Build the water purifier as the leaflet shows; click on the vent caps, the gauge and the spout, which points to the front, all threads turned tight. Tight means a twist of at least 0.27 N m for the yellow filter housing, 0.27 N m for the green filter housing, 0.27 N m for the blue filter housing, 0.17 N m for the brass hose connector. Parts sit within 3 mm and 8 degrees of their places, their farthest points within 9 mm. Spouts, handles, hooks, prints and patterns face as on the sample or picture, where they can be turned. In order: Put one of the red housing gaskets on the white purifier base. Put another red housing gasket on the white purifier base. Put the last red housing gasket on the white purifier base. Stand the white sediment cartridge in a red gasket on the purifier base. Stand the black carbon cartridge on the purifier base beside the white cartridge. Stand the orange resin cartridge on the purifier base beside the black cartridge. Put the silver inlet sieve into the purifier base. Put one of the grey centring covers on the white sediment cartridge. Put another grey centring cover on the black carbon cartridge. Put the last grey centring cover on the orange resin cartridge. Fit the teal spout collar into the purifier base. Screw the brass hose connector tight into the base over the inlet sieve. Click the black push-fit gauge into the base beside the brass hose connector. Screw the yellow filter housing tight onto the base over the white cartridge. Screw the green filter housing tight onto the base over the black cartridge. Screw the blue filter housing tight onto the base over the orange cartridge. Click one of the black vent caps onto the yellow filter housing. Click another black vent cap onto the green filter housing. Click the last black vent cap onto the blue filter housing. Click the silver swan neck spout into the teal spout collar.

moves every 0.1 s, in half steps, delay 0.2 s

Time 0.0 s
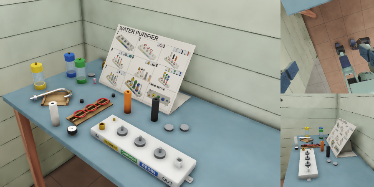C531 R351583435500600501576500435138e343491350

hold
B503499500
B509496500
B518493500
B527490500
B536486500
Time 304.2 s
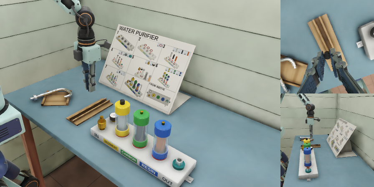C531 R457623469501600501571500429015e392497446

R568454429500482500500
R568454429500482500500e526498485
R566458430498482498500
R568460431498482498500
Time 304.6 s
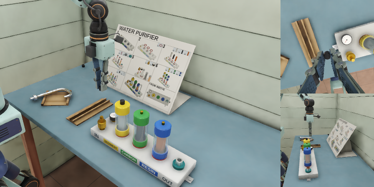C531 R471612453500600501579500439015e398496440

R570460427500484500500
R570462425500484500500
R570466427498486498500
R570474427498488498500e554522502
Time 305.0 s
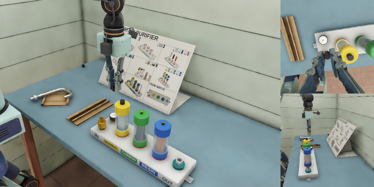C531 R484604439501600501586500449015e404497438

R570486427500488500500
R563508434500490500500
R550528447
R527534471498498498500
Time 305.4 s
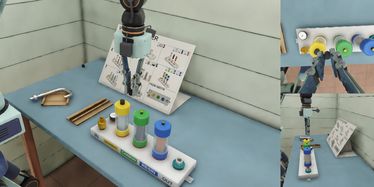C531 R501598420500600501591500459015e420503437

R511532489
R500520498
hold
R500500502
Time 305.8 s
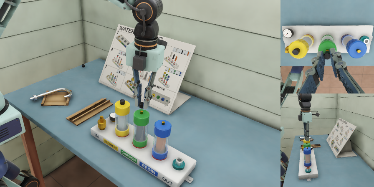C531 R506605415501600500592499461015e426506437

hold
hold
R500502500
R500504502502500500500
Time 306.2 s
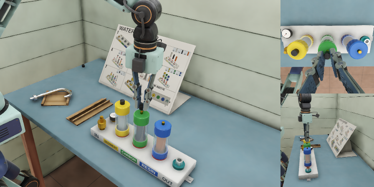C531 R506606415501600500592499460015e426506437

R500506502
R500506500
R500510500
R500512500
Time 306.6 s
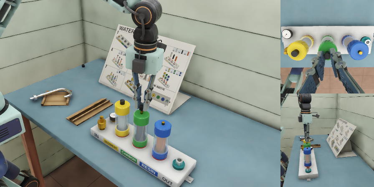C531 R506607415501600501592499460015e426506437

R500514498
R500516498
R500518498
hold
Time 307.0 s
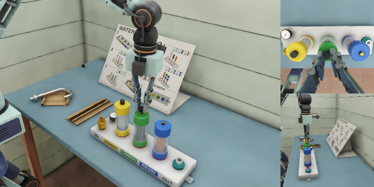C531 R506608415501600501592499461015e427507437

hold
hold
R500508500
R500512500
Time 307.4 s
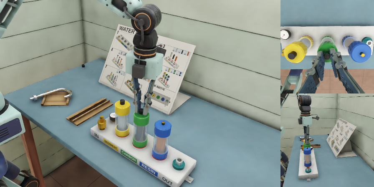C531 R506610415501600501592499460015e427507437

R500516502
R500520502
hold
R500520500
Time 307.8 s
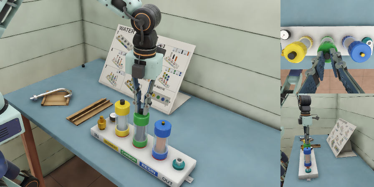C531 R506610415502600501592499460015e427507437

hold
hold
R500510502
R500504502
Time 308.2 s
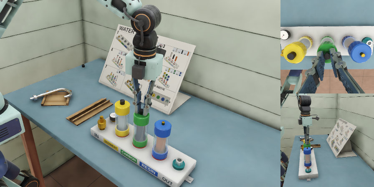C531 R506610415502600501592499460015e428507437

R500500502
R500494502
hold
hold
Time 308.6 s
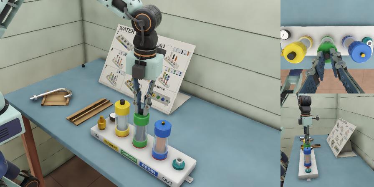C531 R506610415501600500592499460015e427507437

R500494500500498500513
hold
hold
R498500500
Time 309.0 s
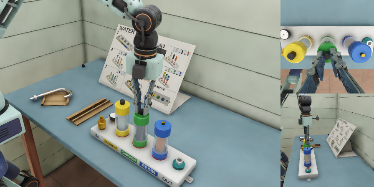C531 R506610415501600500592499461019e427507437

hold
hold
R500490500e497500506
R500472500
R495456510
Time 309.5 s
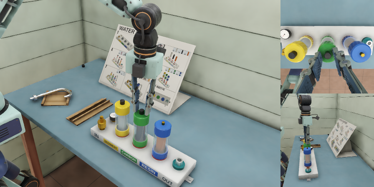C531 R506609415501600500592499461028e427507437

R485448527500498500500
R475454552502496500500
R460468576502494500500
R452482592502492502500
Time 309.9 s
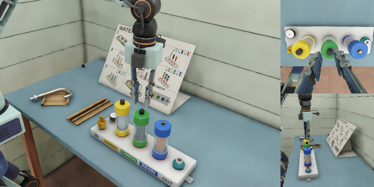C531 R505601417501600501592499462028e423504437

R450492597504490502500e452484513
R450502597504490502500
R450508595504490502500
R450510595504488502507
